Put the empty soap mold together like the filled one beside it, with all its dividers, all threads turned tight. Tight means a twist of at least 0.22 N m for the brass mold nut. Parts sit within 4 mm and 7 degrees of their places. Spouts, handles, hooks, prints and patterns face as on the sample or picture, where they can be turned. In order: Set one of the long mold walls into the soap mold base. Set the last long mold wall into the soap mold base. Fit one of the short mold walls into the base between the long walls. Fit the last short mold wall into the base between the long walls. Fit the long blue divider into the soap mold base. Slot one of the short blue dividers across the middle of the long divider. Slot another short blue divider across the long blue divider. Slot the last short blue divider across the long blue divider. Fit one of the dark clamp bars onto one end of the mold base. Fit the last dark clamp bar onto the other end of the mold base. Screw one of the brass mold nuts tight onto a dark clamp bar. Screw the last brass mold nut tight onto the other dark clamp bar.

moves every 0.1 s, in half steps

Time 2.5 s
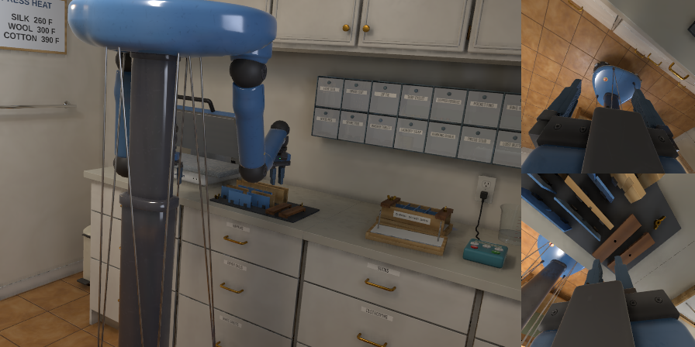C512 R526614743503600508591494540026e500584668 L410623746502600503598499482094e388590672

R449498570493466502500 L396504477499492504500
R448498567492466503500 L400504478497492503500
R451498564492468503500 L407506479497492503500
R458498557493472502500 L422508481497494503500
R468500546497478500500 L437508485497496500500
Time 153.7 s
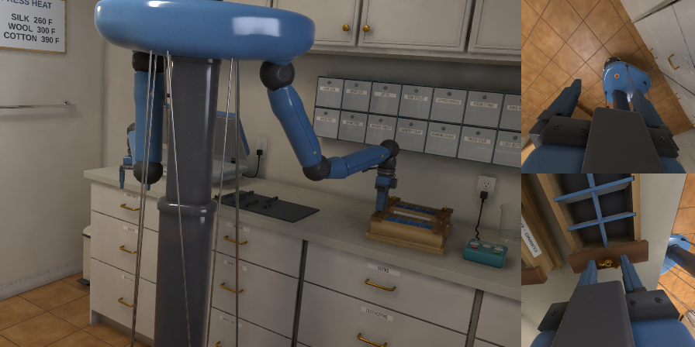C512 R627619699500600500464500407044e555577666 L383626721500600500599500512094e411589649

R500498500500392500500
R500498500500392500500
R500500500500392500500
R500500500500390500500
R500500500500392500500
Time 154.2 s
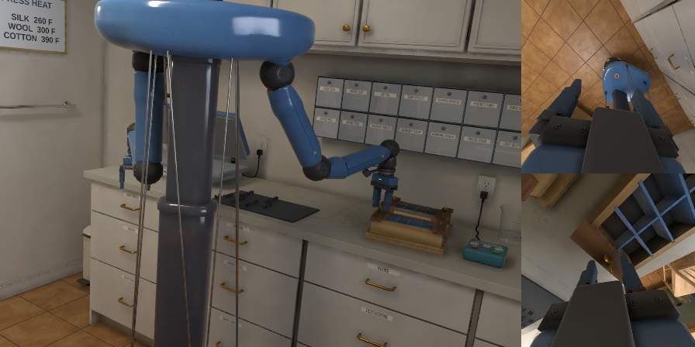C512 R627619699500600500562500422044e555577666 L383626721500600500599500512094e411589649

R499500498500392500500
R499498498500392500500
R500498500500392500500
R500500500499392498500
R500500500499392498500
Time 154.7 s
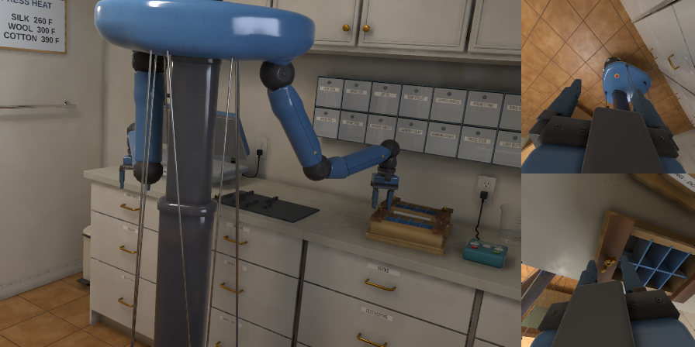C512 R627619699500600500599500513044e556577666 L383626721500600500599500512094e411589649

R500500500500390500500
R500500500500392500500
R500500500500392500500
R500498500500392500500
R500498500500392500500
